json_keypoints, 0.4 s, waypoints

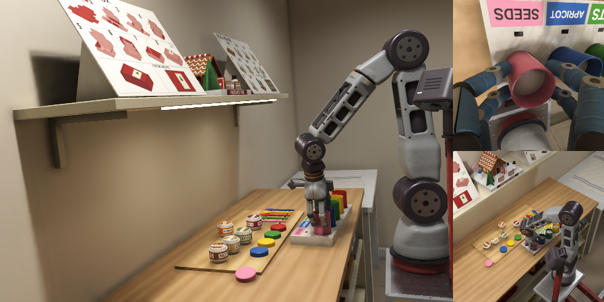R 597 -12 81, -3 -31 -95, -5 -95 31, 41, tips 19 -28 146, 18 29 146, -18 30 146, -18 -29 146. Base. Camera 376 1289 467, 37 -92 -11, -93 -37 -9
{"arm": {"points": [600.2, 24.4, 195.3, 598.4, 16.6, 71.8, 595.4, -41.0, 90.3], "thumb": [18.7, -28.0, 146.2], "index": [18.4, 28.7, 146.1], "middle": [-18.4, 30.1, 146.1], "ring": [-18.4, -29.2, 146.4]}, "base": [0.0, 0.0, 0.000]}

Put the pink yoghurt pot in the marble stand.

{"arm": {"points": [600.1, 24.4, 188.3, 598.4, 17.1, 64.6, 595.4, -41.5, 83.5], "thumb": [18.7, -28.7, 146.1], "index": [18.4, 30.1, 146.3], "middle": [-18.4, 31.3, 146.1], "ring": [-18.4, -29.7, 146.2]}}
